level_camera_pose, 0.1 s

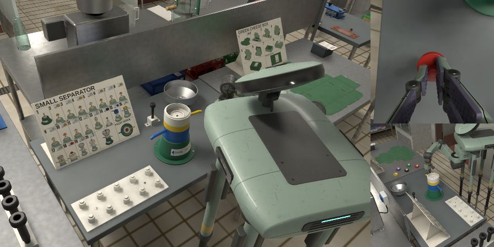R 247 1031 1188, 0 100 0, -80 0 60, 12. Base. Camera 1130, 5 65 76, 100 -8 0
R562758547500600500420500560012 B500500500

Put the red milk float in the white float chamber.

R557744546500600500420500560007
